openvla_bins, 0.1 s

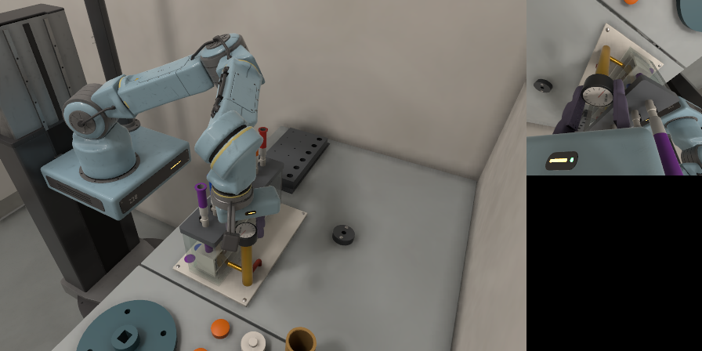R -51 107 659, -1 79 62, -97 15 -20, 40. Camera 1464, 0 -79 -62

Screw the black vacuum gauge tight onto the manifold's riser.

128 126 130 128 160 153 109
